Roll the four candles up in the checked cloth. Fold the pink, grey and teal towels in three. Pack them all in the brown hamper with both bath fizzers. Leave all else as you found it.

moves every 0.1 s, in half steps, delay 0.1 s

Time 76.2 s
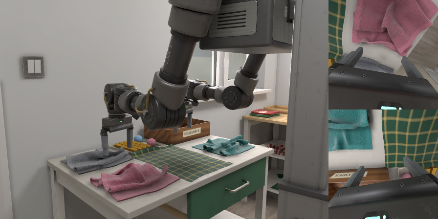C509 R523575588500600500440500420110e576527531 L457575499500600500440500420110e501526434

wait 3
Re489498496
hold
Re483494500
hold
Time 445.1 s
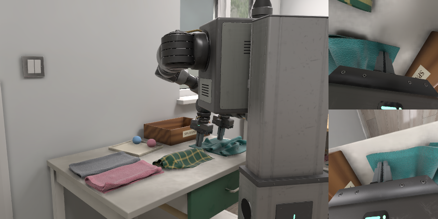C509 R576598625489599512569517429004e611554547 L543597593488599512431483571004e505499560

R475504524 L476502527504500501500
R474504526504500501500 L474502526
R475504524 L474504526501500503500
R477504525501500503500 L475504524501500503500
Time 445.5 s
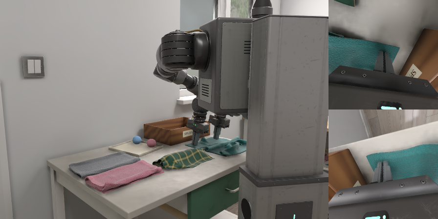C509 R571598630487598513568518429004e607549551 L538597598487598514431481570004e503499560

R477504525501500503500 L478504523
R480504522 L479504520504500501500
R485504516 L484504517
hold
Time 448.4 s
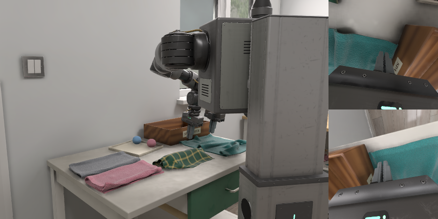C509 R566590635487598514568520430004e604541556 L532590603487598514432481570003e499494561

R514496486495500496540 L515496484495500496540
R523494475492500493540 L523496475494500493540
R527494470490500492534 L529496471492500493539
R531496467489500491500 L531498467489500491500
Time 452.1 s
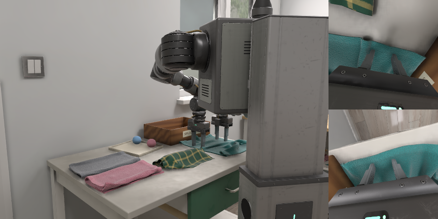C509 R579598624500600500569500428048e611548553 L543598591500600500430500572048e499501560

R500508500498500499497 L500504500500500500497
R500506500
R500506500500500500497 L500506500500500500497
hold
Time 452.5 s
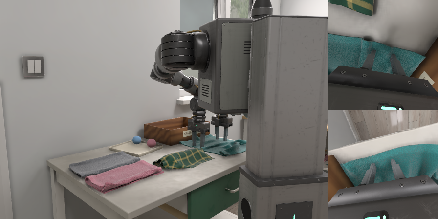C509 R579598624500600500569500428041e610548554 L543598591500600500430500572040e499501560

R503508499500500500497 L500504500500500500497
hold
R500506500498500499497 L500504500500500500497
hold
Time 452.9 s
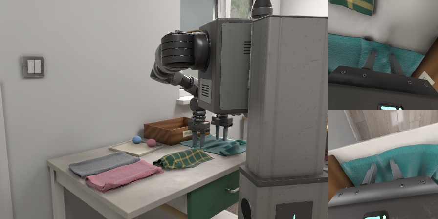C509 R579598624500600500570500428036e611548553 L543598591500600500430500572035e499501560

R500508500500500500497 L499506502498500499497
hold
R502506501500500500497 L500504500500500500497
hold
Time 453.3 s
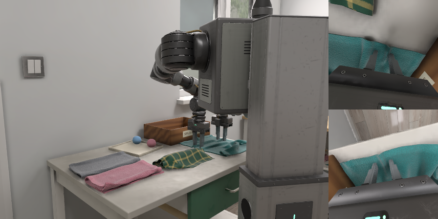C509 R579598624500600500570500428031e611548553 L543598591500600500430500572030e499501560

hold
R500508500
L498506499
hold
L500506500500500500503
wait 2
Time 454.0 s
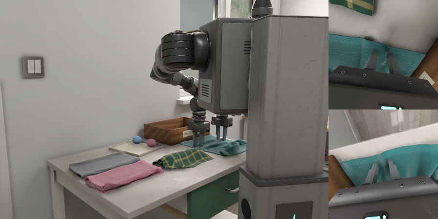C509 R579598624500600500570500428030e611548553 L543598591500600501431500572029e499501559

L497506501498500499497
hold
hold
hold
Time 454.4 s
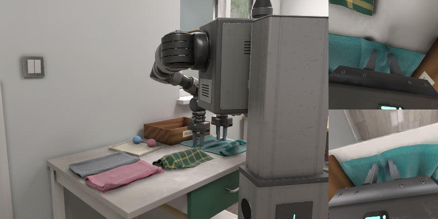C509 R579598624500600500570500428030e611548553 L543598591500600500431500572030e499501559

L500506500
hold
R502506501498500499497 L500506500499500502497
hold
R500508500 L500504500500500500497
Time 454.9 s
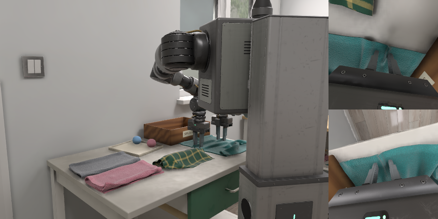C509 R579598624500600500570500428030e611548554 L543598591500600500431500572027e499501560

R500508500500500500497
L498506499500500500497
R503506499500500500497
L500506500498500499497
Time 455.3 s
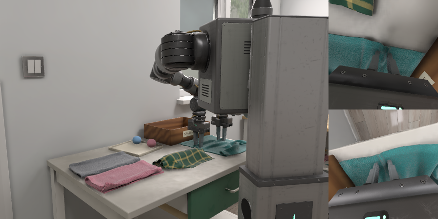C509 R579598624500600500570500428023e611548554 L543598591500600501431500572022e499501559

R500508500500500500497
L500506500500500500497
R500506500498500499497
hold
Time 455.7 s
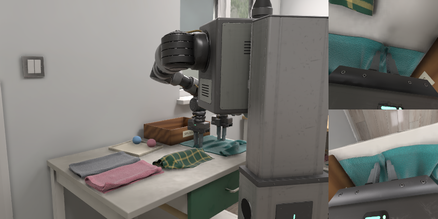C509 R579598624500600500570500428019e611548553 L543598591500600501431500572018e499501559

R502508501
L498504499
hold
hold
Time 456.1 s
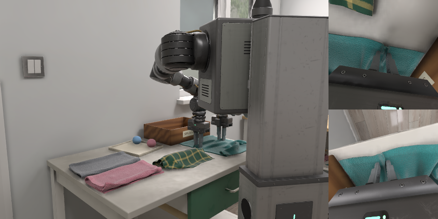C509 R579598624500600500570500428019e611548554 L543598591500600501431500572018e499501559

hold
R500506500500500500496 L500506500498500499496
hold
R502506501500502500496 L500504500499500502496
L500504500499500502496
R500506500500500500496 L500504500
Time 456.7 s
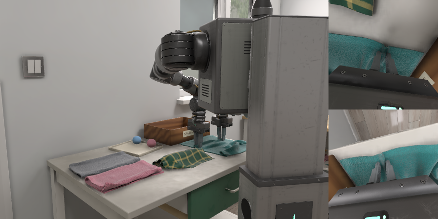C509 R579598624500600500569500428016e611548554 L543598591500600500431500572015e499501559

R500504500 L500504500500500500496
R500504500500500500497 L500504500500500500496
hold
R500506500500500500497
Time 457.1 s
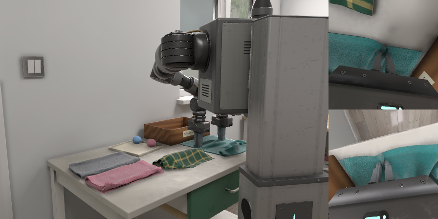C509 R579598624500600500569500428011e611548553 L543598591500600500431499572012e499501560

L500502500498500499497
R503504499498500499497
L498504499
R500506500500500500500
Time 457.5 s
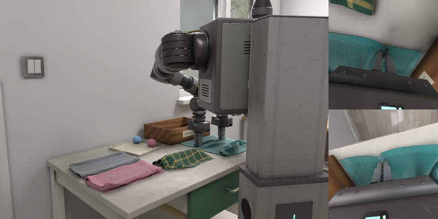C509 R579598624500600500569500428005e611548553 L543598591500600500430500572010e499501560

L500504500500500500497
R500504500
R500504500500500500505 L500504500
hold
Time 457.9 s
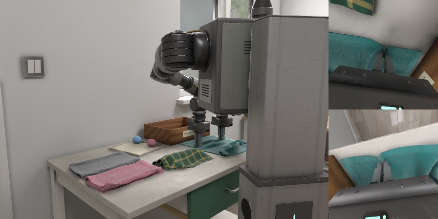C509 R579598624500600500569500428005e611548553 L543598591500600500430500572007e499501560

L498504499500500500497
hold
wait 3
R500504500498500499490
hold
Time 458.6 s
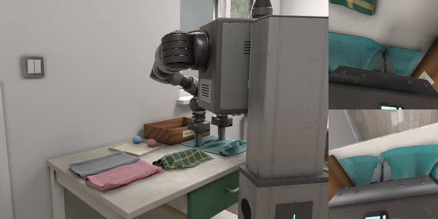C509 R579598624500600500569500428005e611548553 L543598591500600500430500572006e499501559

hold
hold
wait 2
R499500502 L498498499
R499492504502500501500 L497492501
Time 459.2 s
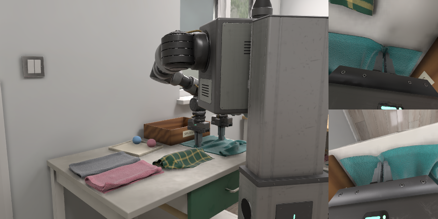C509 R579598624500600500570500428005e611548554 L543598591500600500430500572006e499501559

R495478507503500503500 L497480503503500503500
R495464507507500505500 L497464503504500506500
R493450508510500508500 L497450503508500507500
R493440506513500512500 L494440504509500510500
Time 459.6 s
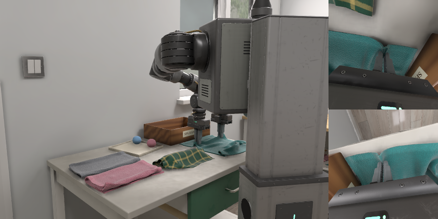C509 R578593625498600503570504428005e610548554 L542592591498600502430497572006e498498560

R493428508516500515500 L493428508514500514500e512426507
R492422510520502519500 L492420510517500518500e524404505
R492416510521502522500 L490416509519500518500e527398502
R491414511521500522500 L492414510518500520500e531406497
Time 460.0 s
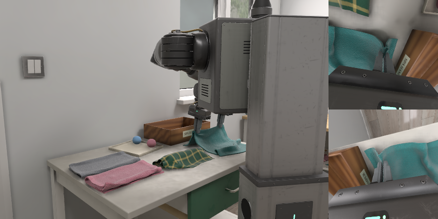C509 R576578627486598515568521429005e611550551 L541577593488598513431483571006e500484561

R487412512520498519500 L487412512520500521500e540406492
R486412514520500519500 L486412514520500521500e544408488
R485412516520500519500 L485412516520500521500e544408481
R486414514519500518500 L486412514518500520500e546412477
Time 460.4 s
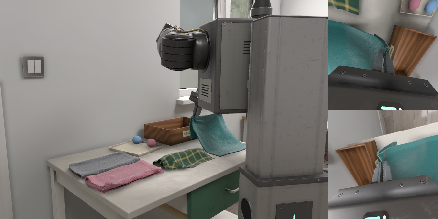C509 R574559630472592529564540434005e608550550 L538559596475593526435464567006e507465560

R488418514516500515500 L487418512517500518500e543418474
R486420514514500514500 L486422514515500517500e534432475
R486426514513500512500 L486426514514500514500e528442474
R486430514511500509500 L488430513512500513500e532440470
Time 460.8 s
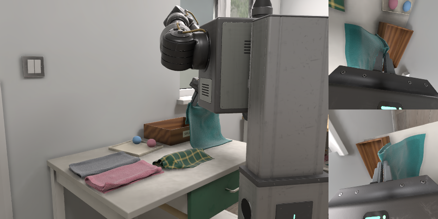C509 R571543632463584538559553439005e603545552 L535542598464586537441449562006e515448555

R489446511508500507500 L490444509509500510500e526450474
R495460507 L493460506508500507500e516468483
R499480504 L497480503e506486491
R499492502502500501500
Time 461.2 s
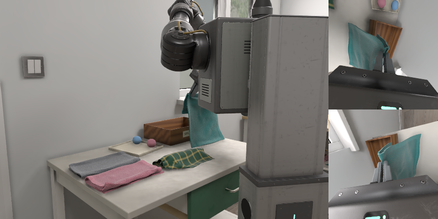C509 R569532634459581542556559442005e600541555 L534532600459581542444441558006e520439550

hold
R500500500
L500500500
hold
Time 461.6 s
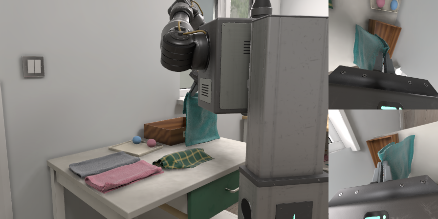C509 R569532634459581542556559442005e600540555 L534532600459581542444441558006e520438549

hold
hold
hold
hold
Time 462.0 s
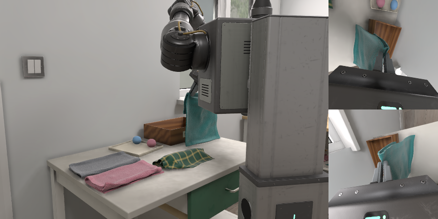C509 R569532634459581542556559442005e600540555 L533532601459581542444441558006e520438549

hold
hold
hold
hold
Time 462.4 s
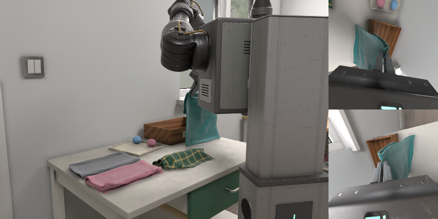C509 R569532634459581542556559442005e600540555 L534532600459581542444441558006e520438549

hold
hold
hold
hold
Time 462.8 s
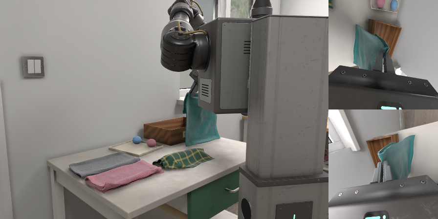C509 R569532634459581542556559442005e600540555 L534532600459581542444441558006e520438549

hold
hold
hold
hold
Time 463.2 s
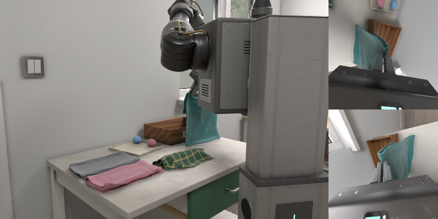C509 R569532634459581542556559442005e600540555 L533532600459581542444441558006e520438549

hold
hold
hold
hold
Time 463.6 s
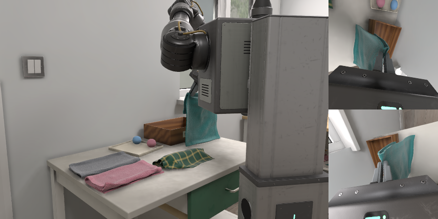C509 R569532634459581542556559442005e600540555 L533532600459581542444441558006e520438549

hold
hold
hold
R500494500 L501494498
R501488498 L501488498502500501500
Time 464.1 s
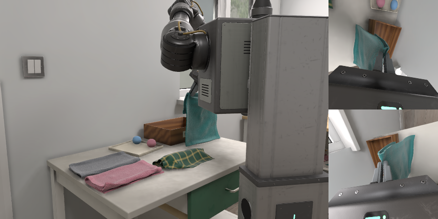C509 R569532634459581542556559442005e600540555 L534532600459581542444441558006e520438549

R501480498502502501500 L501480498
R501476498 L501476498
R501476498501500503500 L503478499502500501500
R501482498 L503484499
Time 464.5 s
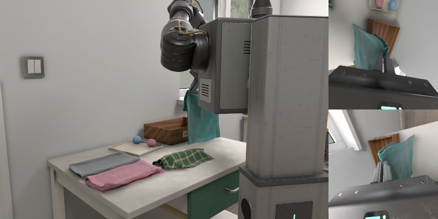C509 R569528634459580543556559442005e600539556 L534528600459580543444441558006e520436548

L501492498501500503500
hold
R500500500502500501500
hold
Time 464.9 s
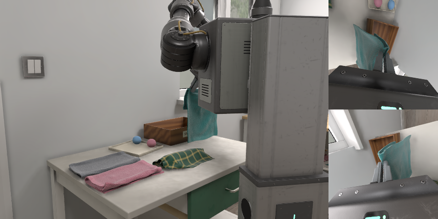C509 R569526634458580543555560442005e600538557 L534526600458580543445440558006e520435548

hold
hold
hold
hold
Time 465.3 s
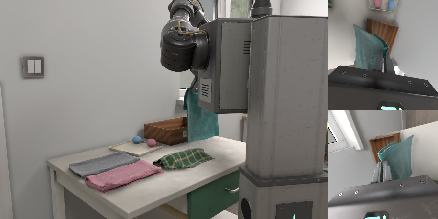C509 R569526634458580544555560443005e600538556 L534526600458580543445440558006e520435547

hold
hold
hold
hold
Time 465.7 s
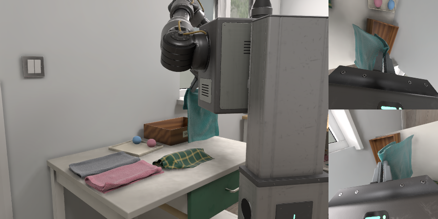C509 R569526634458580543555560443005e600538556 L534526600458580543445440558006e520435548

hold
hold
hold
hold
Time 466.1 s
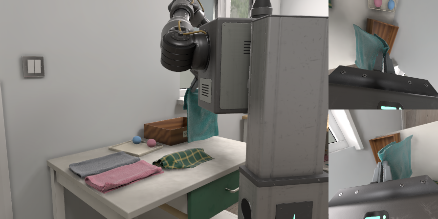C509 R569526634458580543555560443005e600538556 L534526600458580543445440558006e520435547

hold
hold
hold
hold
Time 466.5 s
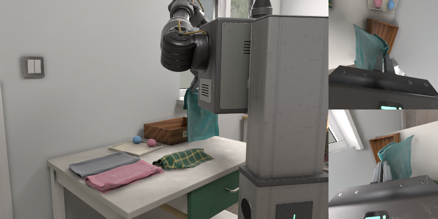C509 R569526634458580543555560443005e600538556 L534526600458580543445440558006e520435547

hold
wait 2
R497498503 L497498503
R493498506 L493498508
R487500512 L488500513
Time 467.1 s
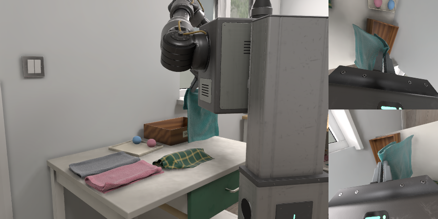C509 R569526634458580543555560443005e600538556 L534526600458580543445440558006e520435548

R483500515 L485500516
R482498517 L485500516
R485498516 L485500516
R488498513 L487498512503498499500
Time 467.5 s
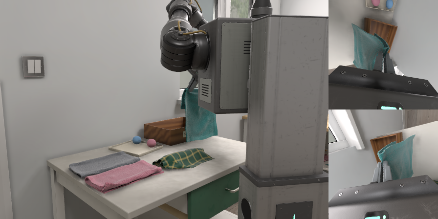C509 R566526637458580543555560442005e599536558 L531526603458580543445440558006e518436548

R490498509 L490498509
L494498504
hold
hold
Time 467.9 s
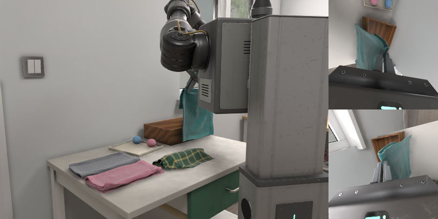C509 R564526639458580543555560442005e598534558 L529526605458580543444440557006e517436549

hold
hold
L500500500
R503500499 L501500498
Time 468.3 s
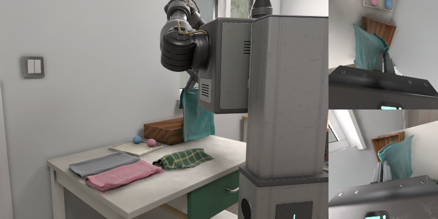C509 R564526639458580543555560443005e598534558 L529526605458580544444440557006e516436548

R513506490501500498500 L511506489499502502500
R524514477 L524514477
R537526461503502499500 L539526462e536508502
R548536450503502499500 L548534450499500502500e544512503
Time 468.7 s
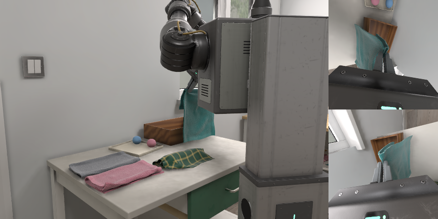C509 R566528637459580544556560443005e599537557 L531528603458580544445440557006e518437549

R551542449503502499500 L549540449498500499500e543518505
R547544454504502500500 L545544453496500499500e536522506
R538546459504502500500 L538548459497500497500e531526508
R535548462503502497500e535550460 L535548462497500497500
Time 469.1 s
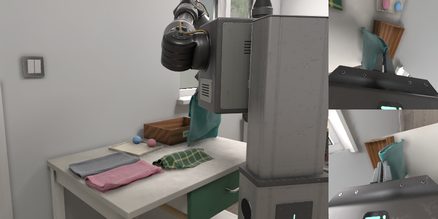C509 R576536627460579547555561443005e603549549 L541536593459580543445441558006e527440550

R533548466e542546465 L534546464495500496500
R533548466501502498500e535542462 L533546466
R532546468501502498500e521538459 L532546468495500496500
R530544469499502497500e515532458 L530546469493500495500
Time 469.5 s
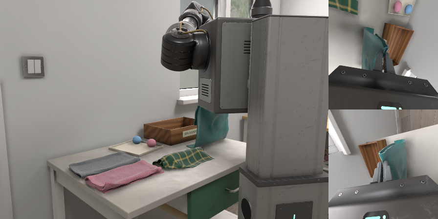C509 R583545620462579548555561444005e610558540 L548545586461583540443443560006e533446551

R527544470497500497500 L528544468492500493500
R527544470496500494500 L528544468492500493500
R529544471494500493500 L527542470492500493500
R528540473492500493500 L528540473490500492500
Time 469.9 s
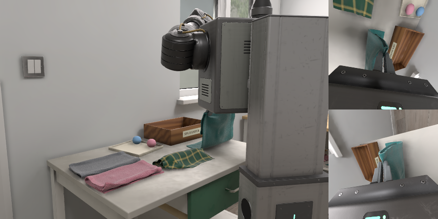C509 R589555614464580547557559443005e613565532 L554555580464586536441449562006e536453553

R522532479491500494500 L522532479492500493500
R515524484493500495500 L515524484494500493500
R507514492 L506512491
L501504496
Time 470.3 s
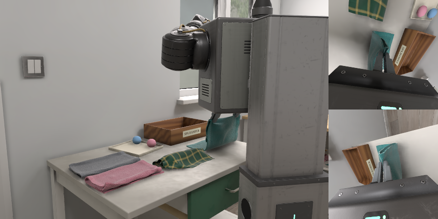C509 R594562609468584543559554440005e617568528 L558562575469589532438455565006e537458555

hold
hold
L500500500
hold
